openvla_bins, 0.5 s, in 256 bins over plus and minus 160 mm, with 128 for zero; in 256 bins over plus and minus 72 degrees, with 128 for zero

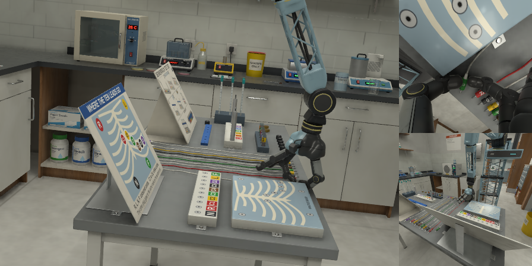R 300 160 1543, -19 93 31, -72 -34 60, 7, tips 0 -17 158, 30 125 157, 0 13 160, -30 124 157. Camera 1298, 9 -97 -24

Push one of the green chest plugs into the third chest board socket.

128 124 127 128 128 128 0 128 130 127 128 123 131 128 125 126 128 125 131
